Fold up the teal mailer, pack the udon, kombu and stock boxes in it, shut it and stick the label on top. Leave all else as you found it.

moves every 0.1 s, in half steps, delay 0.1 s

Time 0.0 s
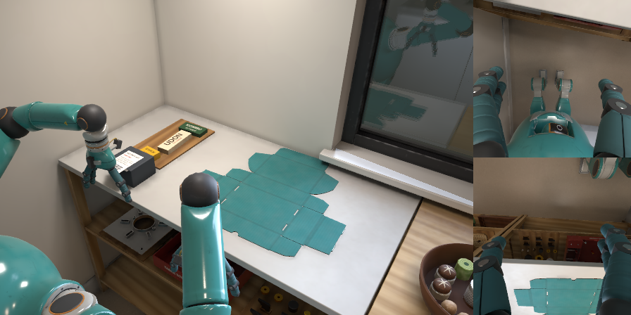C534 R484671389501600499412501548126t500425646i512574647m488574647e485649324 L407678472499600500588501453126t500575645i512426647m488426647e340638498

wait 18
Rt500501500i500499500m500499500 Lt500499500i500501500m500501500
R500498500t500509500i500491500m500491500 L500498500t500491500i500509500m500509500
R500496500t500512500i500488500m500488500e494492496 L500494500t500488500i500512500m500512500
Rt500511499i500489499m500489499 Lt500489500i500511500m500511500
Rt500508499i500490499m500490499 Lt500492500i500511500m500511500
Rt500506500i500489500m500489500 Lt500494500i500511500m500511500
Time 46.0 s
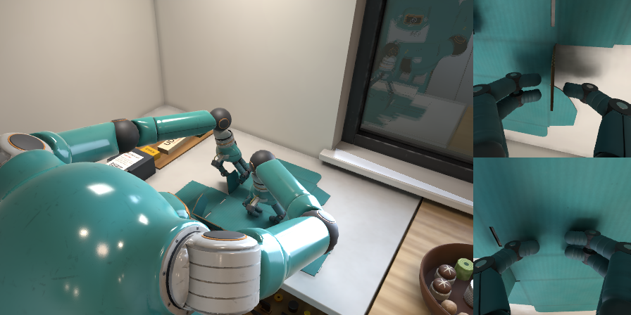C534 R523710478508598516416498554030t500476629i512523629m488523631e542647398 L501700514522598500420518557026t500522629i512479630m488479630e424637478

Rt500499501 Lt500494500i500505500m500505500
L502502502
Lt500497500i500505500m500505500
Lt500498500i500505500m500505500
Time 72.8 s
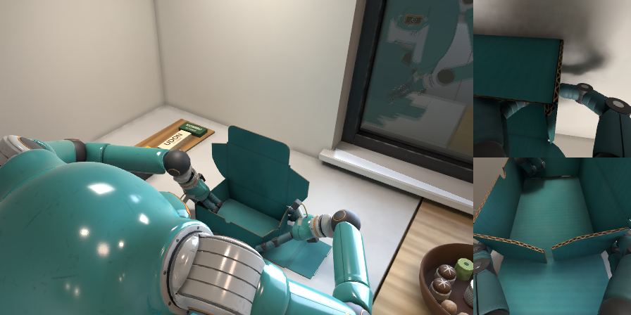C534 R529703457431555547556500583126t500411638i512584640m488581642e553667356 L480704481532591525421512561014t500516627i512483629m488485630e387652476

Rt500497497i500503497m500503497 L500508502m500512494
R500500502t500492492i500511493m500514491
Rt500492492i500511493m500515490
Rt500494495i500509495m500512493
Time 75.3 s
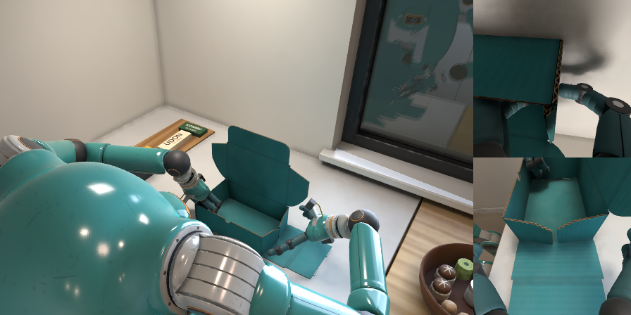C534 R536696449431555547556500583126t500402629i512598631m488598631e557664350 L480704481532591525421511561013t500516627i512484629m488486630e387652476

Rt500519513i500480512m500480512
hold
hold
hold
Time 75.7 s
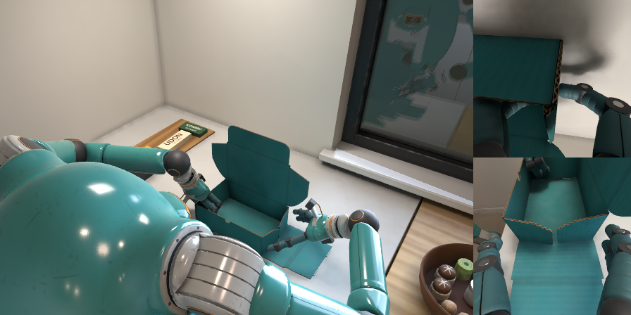C534 R536696449431555547556500583126t500423645i512577645m488577645e557664350 L480704481532591525421511561013t500516627i512484629m488486630e387652476

hold
R500498500500496496500t500506500i500494500m500494500
R498492498500490492500t500512500i500488500m500488500
R494486496502482488500i500488500m500489500
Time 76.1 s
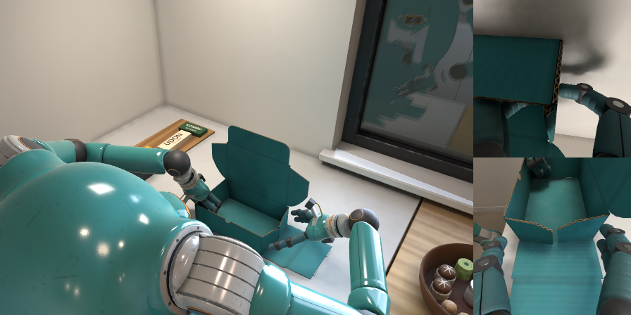C534 R536695449431556546554499584124t500429646i512570647m488570647e557664350 L480704481532591525421511561013t500516627i512484629m488486630e387652476

R490482492502474482500t500509499i500489499m500489499
R488478492502470480500t500506500i500489500m500489500
R488476492502468478500t500506500i500488500m500489500
R486478490504468478500t500506500i500488500m500488500
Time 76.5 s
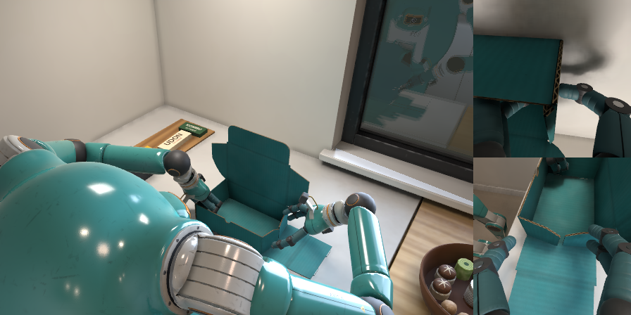C534 R534691447431565533536491593097t500441646i512555647m488555647e560659354 L480704481532591525421511561013t500516627i512484629m488486630e387652476

R486478490504468478500t500507499i500488496m500488497
R486478494502468478500t500507499i500488491m500488492
R486480500502470478500t500508500i500487485m500487485
R482484506502470478500t500509497i500489488m500488487
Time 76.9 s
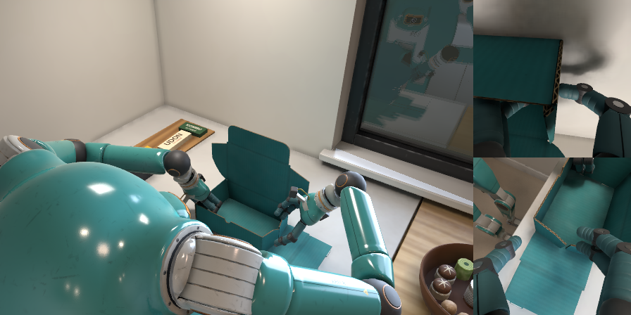C534 R531687445437575519511485598072t500449645i512538640m488539641e563654359 L480704481532591525421511561013t500516627i512484629m488486630e387652476

R480488512502468478500t500510493i500497493m500497493
R478492518504468478500t500509490i500498498m500497498
R478494522504468478500t500512487
R478494522502468478500t500510497i500495499m500498499
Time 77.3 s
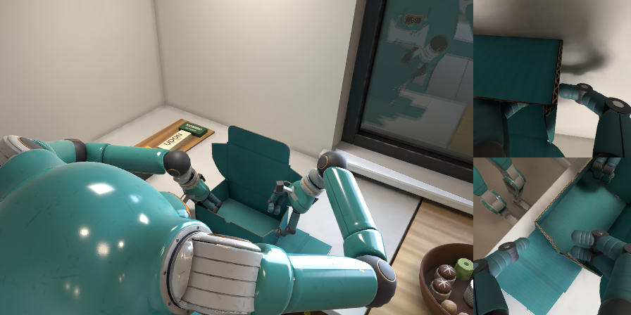C534 R526684447448585507485483597052t500462637i512531631m488531631e563649369 L480704481532591525421511561013t500515627i512484629m488486630e387652476

R476494524502468476500t500498502i500499500
R476494524504470476500t500499499
R478494522504470478500t500501494
R478494522502468478500t500504494 Lt500491497m500513492
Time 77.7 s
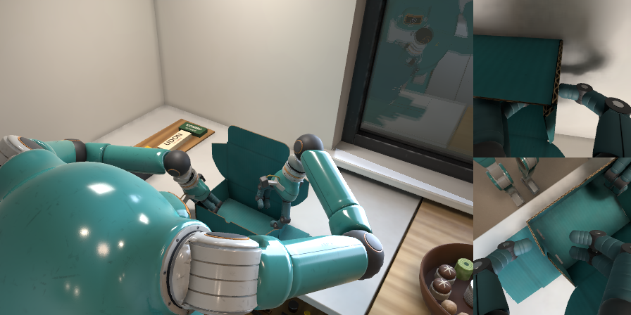C534 R522683452463593498460486591046t500466634i512529631m488529630e560644380 L480704481532591525421511561013t500515627i512484629m488486630e387652476

R476494522502468478500t500504499i500496499m500496499
R476494522504470478500t500501500i500501500m500501500
R476496522504470478500i500501500m500501500
R474496526502468478500e475466546
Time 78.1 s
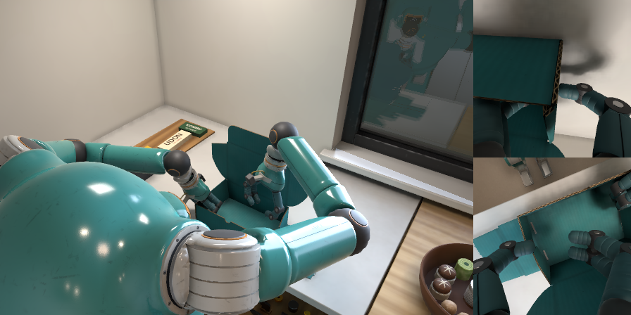C534 R517682456478597493440492580041t500470630i512528630m488528630e555639390 L480704481532591525421511561013t500515627i512484629m488486630e387652476

R472498534502468478500e473452552
R469500550504468478500e459456558
R465504562504470478500
R461506572504470478500
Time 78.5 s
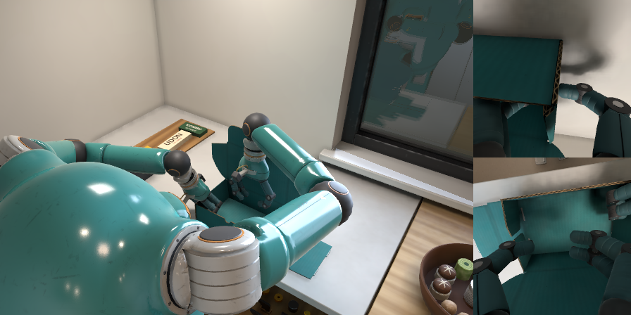C534 R512682464496600492422502563043t500469630i512529631m488529630e548630402 L480704481532591525421511561013t500515627i512485629m488486630e387652476

R457510579504470478500
R453512579504472480500
R453514573502478484500
R461520552502486490500
